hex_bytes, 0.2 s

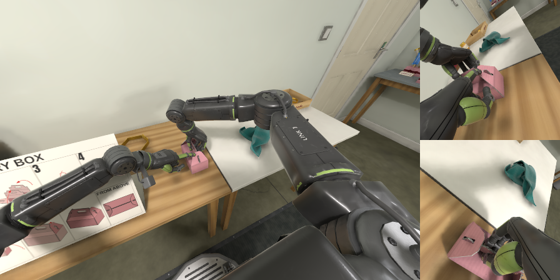R -77 474 450, -26 96 -13, 85 29 43, 0, tips 16 38 124, 22 52 125, 4 53 125, -13 52 122, -27 50 108. L -137 479 325, 13 99 9, -69 16 -71, 0, tips 31 -79 95, 28 -143 97, 5 -40 64, -10 -38 59, -22 -38 55. Base. Head -24 43. Camera 545, 0 68 73, 100 0 0

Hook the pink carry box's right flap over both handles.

800800800800800800FFF80A8107F780080080080A8148008008008008008008008028008068097F97F6FFF800800800800800800800800800800800800800800800800800800800800
